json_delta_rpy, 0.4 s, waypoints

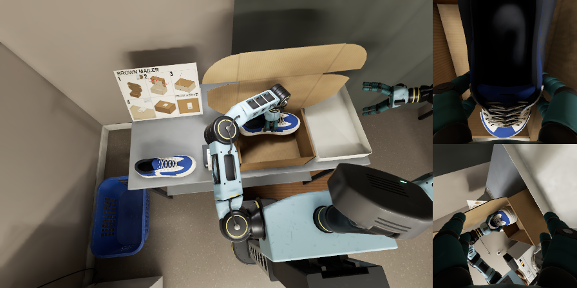R 512 -413 292, 32 78 -53, -50 -33 -80, 112, tips 19 -66 131, 19 66 131, -19 66 131, -19 -66 131. L 510 3 176, 0 0 -100, 100 0 0, 74, tips 19 49 131, 19 -41 131, -19 -43 131, -19 51 132. Base. Camera 73 272 1060, 37 -1 -93, -10 -99 -3

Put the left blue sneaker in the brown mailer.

{"right": {"position": {"x": -0.9, "y": -0.2, "z": 0.4}, "rotation": {"roll": 0.1, "pitch": 0.0, "yaw": 0.0}, "thumb": {"thumb_x": 0.0, "thumb_y": 0.1, "thumb_z": 0.1}, "index": {"index_x": 0.0, "index_y": 0.9, "index_z": -0.1}, "middle": {"middle_x": 0.0, "middle_y": -0.1, "middle_z": 0.1}, "ring": {"ring_x": 0.0, "ring_y": 0.2, "ring_z": 0.1}}, "left": {"position": {"x": 0.2, "y": 0.4, "z": -87.2}, "rotation": {"roll": -0.3, "pitch": -0.3, "yaw": 0.0}, "grip": 0.53, "thumb": {"thumb_x": 0.0, "thumb_y": -22.8, "thumb_z": -1.0}, "index": {"index_x": 0.0, "index_y": 36.4, "index_z": -8.1}, "middle": {"middle_x": 0.0, "middle_y": 35.4, "middle_z": -7.1}, "ring": {"ring_x": 0.0, "ring_y": -37.0, "ring_z": -3.1}}, "base": {"forward": 0.1, "left": -0.1, "turn_left": 0.0}}
